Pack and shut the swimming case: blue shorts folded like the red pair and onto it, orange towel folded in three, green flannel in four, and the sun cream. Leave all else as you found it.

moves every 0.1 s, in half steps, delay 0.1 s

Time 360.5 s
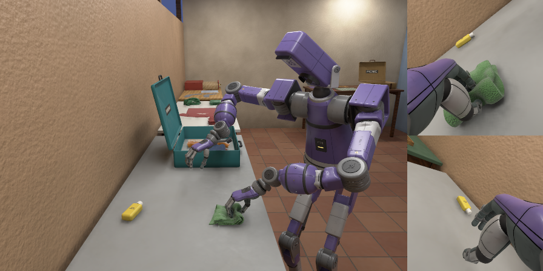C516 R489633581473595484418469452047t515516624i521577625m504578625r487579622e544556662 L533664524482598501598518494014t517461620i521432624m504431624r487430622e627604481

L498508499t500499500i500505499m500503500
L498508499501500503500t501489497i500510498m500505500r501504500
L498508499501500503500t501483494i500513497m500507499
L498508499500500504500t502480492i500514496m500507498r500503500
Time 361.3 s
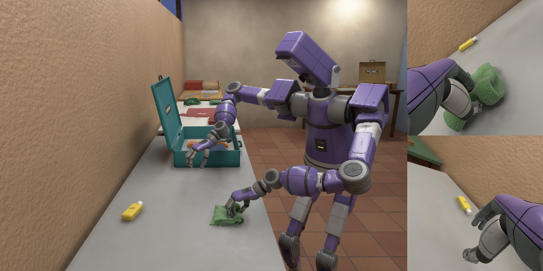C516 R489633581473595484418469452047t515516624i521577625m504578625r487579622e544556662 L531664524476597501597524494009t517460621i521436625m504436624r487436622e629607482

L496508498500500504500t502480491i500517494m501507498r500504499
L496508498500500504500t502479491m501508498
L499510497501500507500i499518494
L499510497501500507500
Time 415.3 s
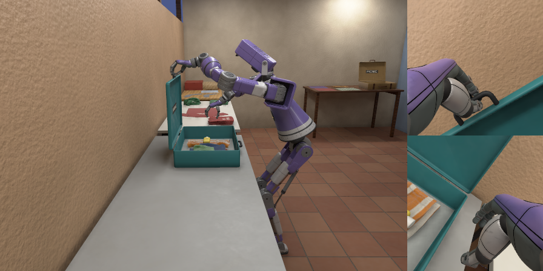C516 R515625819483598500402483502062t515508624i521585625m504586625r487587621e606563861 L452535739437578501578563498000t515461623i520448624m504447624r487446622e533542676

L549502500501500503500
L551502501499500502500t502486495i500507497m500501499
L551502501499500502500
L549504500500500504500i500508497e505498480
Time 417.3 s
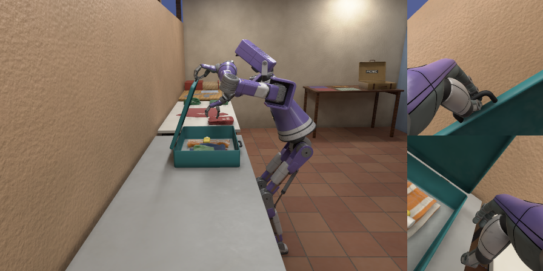C516 R515625819483598500402483502062t515508624i521585625m504586625r487587621e606563861 L488542738430571502571570499000t515460623i520449624m504448623r487447622e535544664

L495498502 B497500500
L495498502 B496500500
L492498503 B495500500
L490498502 B494500500
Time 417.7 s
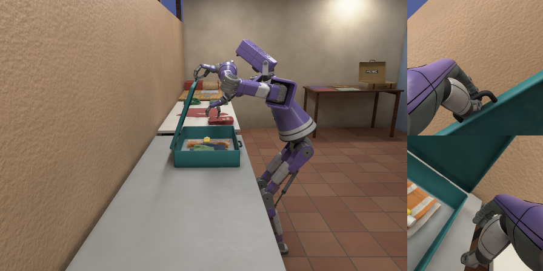C516 R516625819483599500402483502062t515508624i521585625m504586625r487587621e607563861 L488542738430571502571570499000t515460623i520449624m504448623r487447622e536545664

L488498501 B493500500
L486498502 B492500500
L485498504 B492500500
L483498503 B491500500
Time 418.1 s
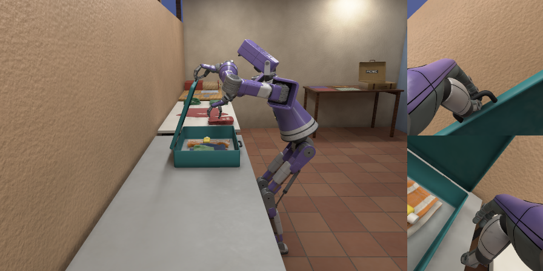C516 R519625819483599500402483502062t515508624i521585625m504586625r487587621e610563861 L488542738430572501572570499000t515460623i520449624m504448623r487447622e539545664

L479498501 B489500499
L481498502 B488500499
L479498503e499496502 B488500500
L476498504t504487495r501500500 B487500500
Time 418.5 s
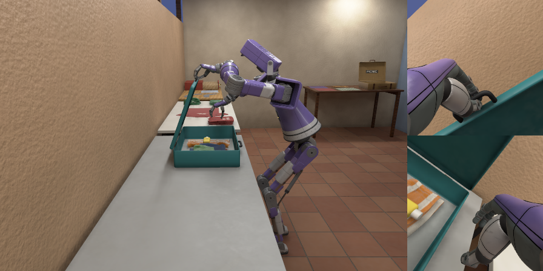C516 R524625819483598501402483502062t515508624i521585625m504586625r487587621e615563861 L488542738430572501572570499000t515459623i520449624m504448623r487447622e543546664

L471498504 B486500500
L474498503 B486500500
L474498503 B485500500
L470498503 B484500500
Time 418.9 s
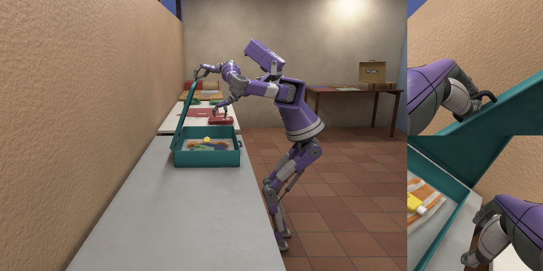C516 R530625818483598501402483502062t515508624i521585625m504586625r487587621e621563861 L488542738430572502572570499000t515459623i520449624m504448623r488447622e549546664

L471498504 B484500500
L470498503 B484500500
L470498503e499496506 B484500499
L467498504 B483500499
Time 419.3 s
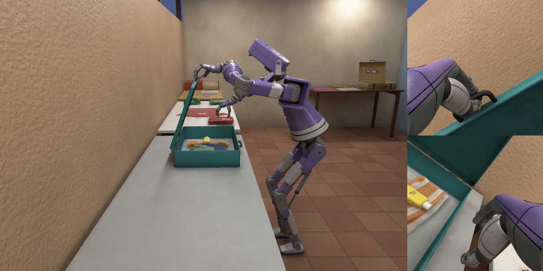C516 R536625818483598501402483502062t515508624i521585625m504586625r487587621e628563861 L488542738430572501572570499000t515459623i520449624m504448623r488447622e555547666

L469498505 B483500500
L469498505 B482500500
L467498504 B483500500
L467496504t505487496i500510496 B483500500
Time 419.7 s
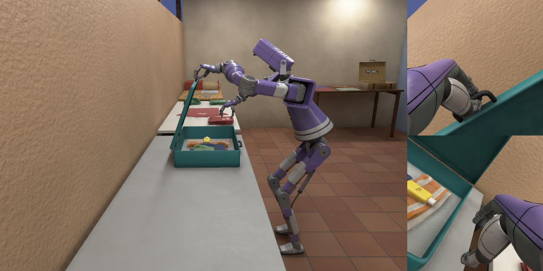C516 R545625818483599501402483502062t515508624i521585625m504586625r487587621e635563861 L488542738430572502572570499000t515459623i520449624m504448623r488447622e562547668

L466496506 B483500500
L469498505 B483500499
L469498505t505486495i498511495m500501500r499500500 B483500499
L471498506 B483500500
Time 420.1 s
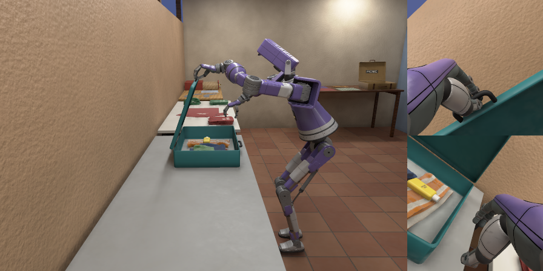C516 R552625818483598501402483502062t515508624i521585625m504586625r487587621e643563861 L488542738430572502572570499000t515459623i522449624m504448623r488447622e568548671

L470498507e498492517 B483500500
L471498506i500510496m501501500r501503499 B484500500
L473498505 B485500500
L473498505 B486500500
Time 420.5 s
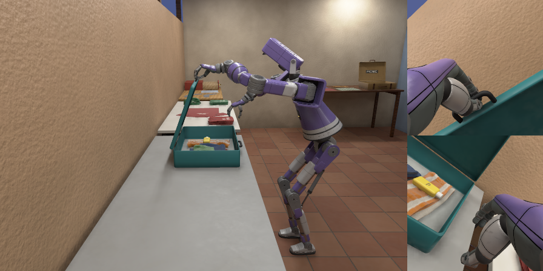C516 R559625818483599501402483502062t515508624i521585625m504586625r487587621e650562860 L488542738430572502572570499000t515459623i520449624m504449623r487447622e575547674

L472496506i499511495 B486500500
L475498506 B486500500
L478498505 B487500499
L478498505 B488500499
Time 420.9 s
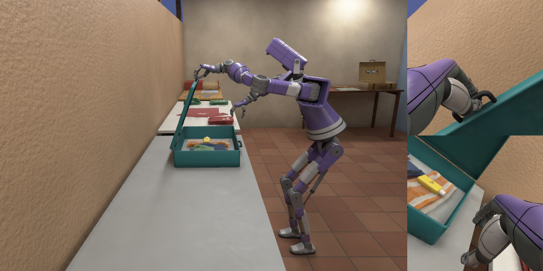C516 R564625818483599501402483502062t515508624i521585625m504586625r487587621e656562860 L488542738430572502572570499000t515459624i519449624m505449623r488448622e581547677

L479496506 B489500500
L481496506r500501500 B489500500
L483498507 B490500500
L486498506 B491500500
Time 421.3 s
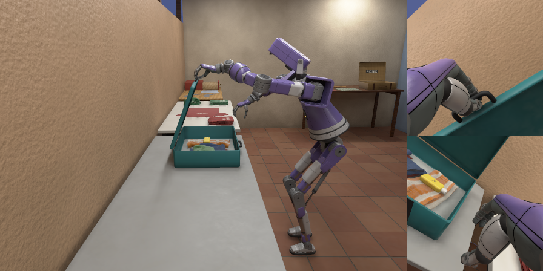C516 R570625818483599501402483502062t515508624i521585625m504586625r487587621e661562860 L488542738430572502572570498000t515459624i519449624m505449623r488448622e585547681

L488496505 B493500500
L488496505 B493500500
L490496506 B494500500
L495496506 B495500500
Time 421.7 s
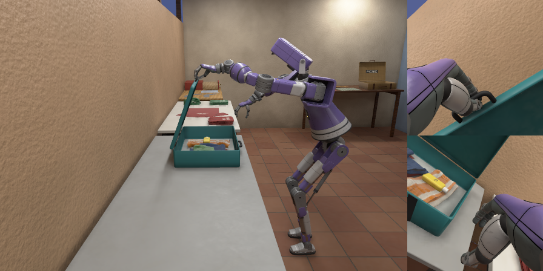C516 R573625818483599501402483502062t515508624i521585625m504586625r487587621e665562860 L488542738430572502572570498000t515459624i519449624m505449623r488448622e589547684

L497498505 B497500500
L497496505 B498500500
hold
hold
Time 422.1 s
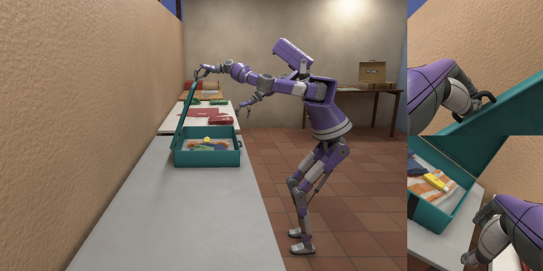C516 R575625818483599501402483502062t515508624i521585625m504586625r487587621e666562860 L488542738430572502572570498000t515459624i519449624m505449623r488448622e590547685

hold
L521506502499500502500
L542512501500500504500
L552518499499500506500
L552518499499500506500
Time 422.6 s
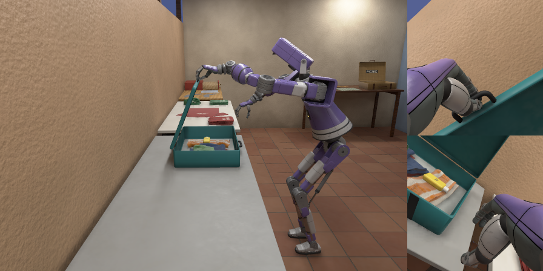C516 R574625818483599501402483502062t515508624i521585625m504586625r487587621e666562860 L492543738429570502570571498000t515459624i519449624m505449623r488448622e590549681

L551518501500500504500
L549520500502500505500e503514466
L549520500502500505500
L549522500499498506500
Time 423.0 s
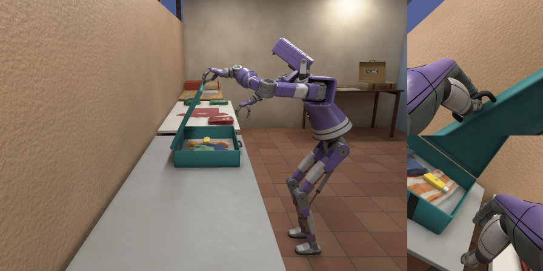C516 R574625818483599500402483502062t515508624i521585625m504586625r487587621e666562860 L502548738426567502567574499000t515460624i519449624m505449623r488448622e591554672

L548522501499498506500t505485494r499500500
L547524501500500504500
L547524501500500504500
L547526501499500506500e504514482
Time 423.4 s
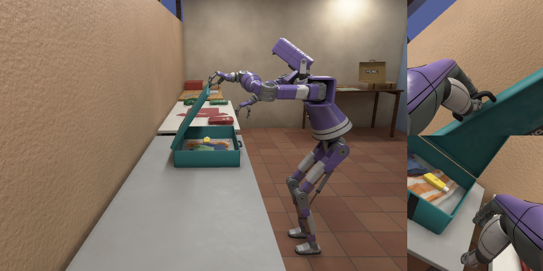C516 R574625818483599501402483502062t515508624i521585625m504586625r487587621e666562860 L512553737423563502563577499000t516460624i519450624m505449623r487448622e591558667

L546528502499500506500e505514480
L544528502499500506500
L544528502500500504500t502486495i501510496m500501500r501504498
L541530502500500504500r501503499
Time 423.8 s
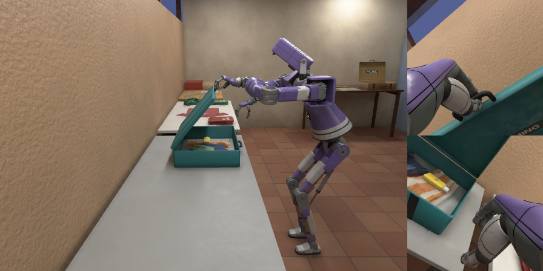C516 R574625818483599501402483502062t515508624i521585625m504586625r487587621e666562860 L521560737420560501560580499000t516460624i519450624m505449623r487448622e592563663

L543532503501500507500
L543534503501500507500t503484494i499509496r501501500e504522493
L541534502499500506500e504518495
L538534503499500506500e504522497
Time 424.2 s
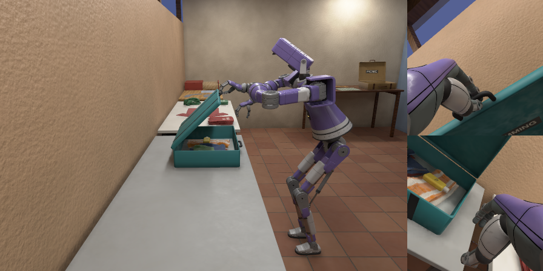C516 R574625818483599501402483502062t515508624i521585625m504586625r487587621e666562860 L528566737417556502556583499000t515460624i521450624m505450624r487449622e593568661

L537534502500500504500e504524502
L538536503500500504500e504526500
L537538502500500504500e504524500
L537540502500500504500e504526502
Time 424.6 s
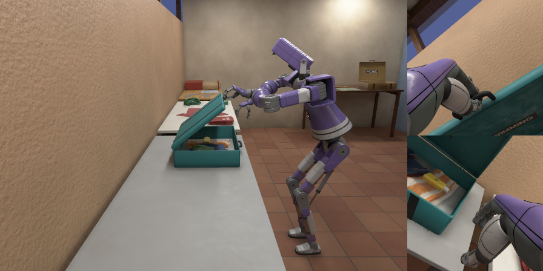C516 R574625818483598501402483502062t515508624i521585625m504586625r487587621e666562860 L536575737415552502552585499000t515460624i521450624m505450624r488449622e594573660

L536538504500500504500t505484494i499510496e504526502
L534538503500500504500e505526503
L532540502497500505500e506528505
L531542504497500505500e506528505
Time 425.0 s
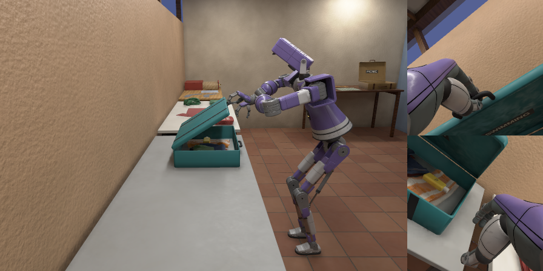C516 R574625818483598501402483502062t515508624i521585625m504586625r487587621e666562860 L542584737413549502549587500000t515460624i521450624m505450624r488449622e596579660

L531544504500500504500e506528505
L530542503500500504500e506528505
L530546503500500504500e508530506
L529546505500500504500
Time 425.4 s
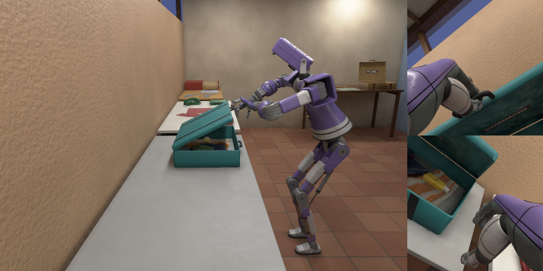C516 R574625818483599501402483502062t515508624i521585625m504586625r487587621e666562860 L547593736411546501546589499000t515460624i521450624m505450624r488449622e597585660

L527546504500500504500r499500500e515542505
L527546504500502504500e521552502
L525548503e527556500
L524546505498500504500e530552503
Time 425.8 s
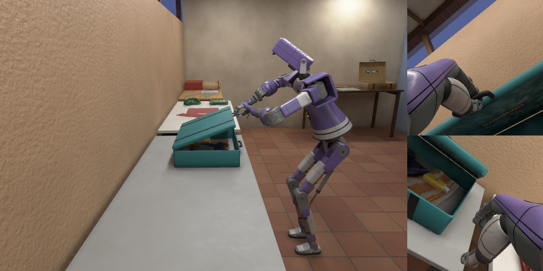C516 R574625818483599501402483502062t515508624i521585625m504586625r487587621e666562860 L552604736409542502542591500000t515460624i521450624m505450624r487449622e601594661

L522548504499500506500t504484494i499509496r501504498
L522548504r501502499
L522550504500500504500e523540507
L520548505498500504500e529544505
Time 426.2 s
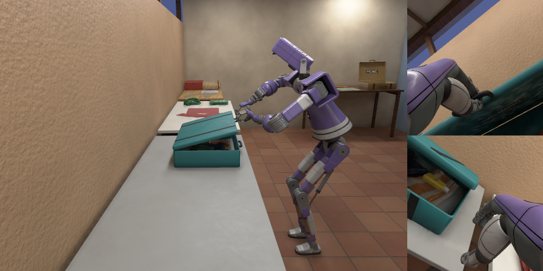C516 R574625818483599501402483502062t515508624i521585625m504586625r487587621e666562860 L555614736408539502539592500000t515460624i520450624m505450624r487449622e606603661

L515530505
hold
Lt505483494i500510495r500501500
hold
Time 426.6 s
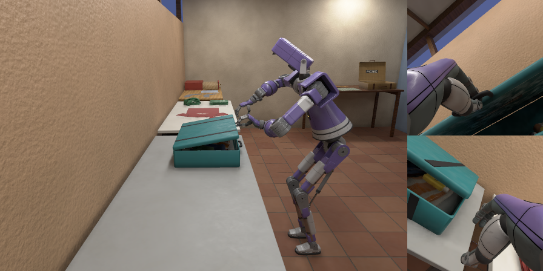C516 R574625818483599501402483502062t515508624i521585625m504586625r487587621e666562860 L557620736407537501537593499000t515460624i521450624m505450624r487449622e610608662

L507500504500500500500
L509510504
L511520505499502502500
L511524505
L511524505499500502500
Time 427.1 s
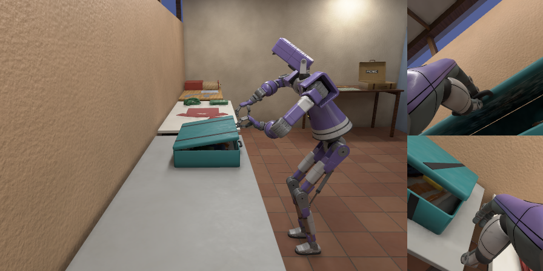C516 R574625818483599501402483502062t515508624i521585625m504586625r487587621e666562860 L558623736407536502536593499000t516459624i521450624m505450624r487449622e610609662

L511524505
L511526505499500502500
L509526504
L509526504501502503500
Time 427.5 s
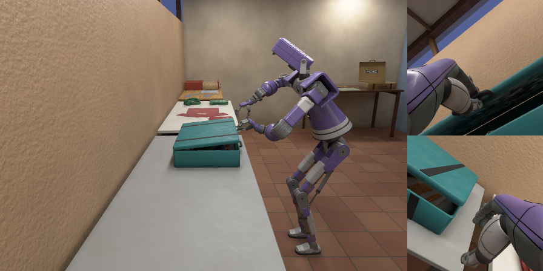C516 R574625818483599501402483502062t515508624i521585625m504586625r487587621e666562860 L558628736406535501535594499000t515459624i521450624m505450624r487449622e612612663

L509526504
L509526504499500502500e503508513
L509526504
L509526504499500502500
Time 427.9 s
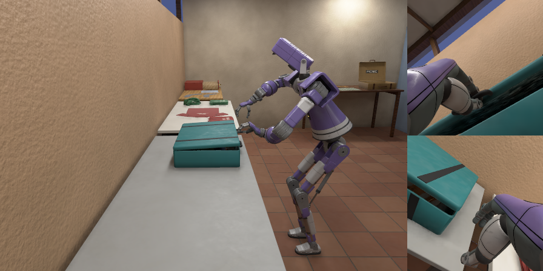C516 R574625818483599501402483502062t515508624i521585625m504586625r487587621e666562860 L559633736405533502533595500000t516459624i521449624m505450624r487449622e614614665

L509528504
L507528504499500502500t505485494i498513495m500502499
L507522504
Lt501487494i499515494
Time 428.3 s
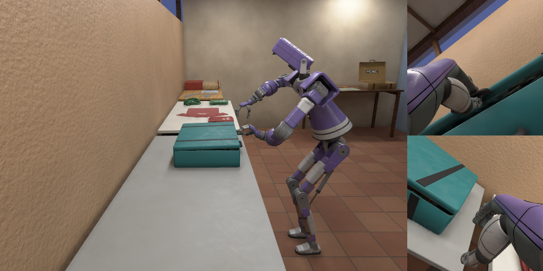C516 R575625818483598501402483502062t515508624i521585625m504586625r487587621e666562860 L559637736405531502531595500000t516456623i521447625m505449624r487447623e615616667

hold
Lt501488495m500502500
L505510503m500503499
L505512503
L505514503
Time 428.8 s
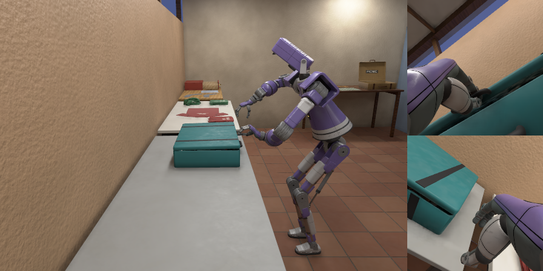C516 R575625818483599501402483502062t515508624i521585625m504586625r487587621e666562860 L559638737405531502531595501000t515456623i521446626m505449624r487447623e615616667

L504514502
L504514502
hold
hold
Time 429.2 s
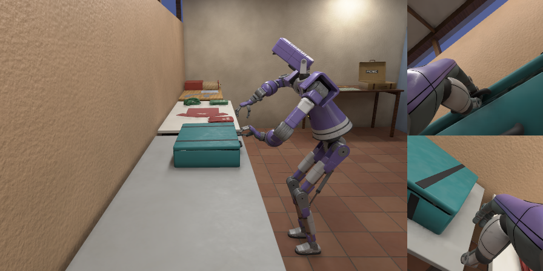C516 R575625818483598501402483502062t515508624i521585625m504586625r487587621e666562860 L559639737405531502531595500000t515456623i521447626m505449624r487447623e616617667

hold
L504510502
L504514502
L504516502
L504516502
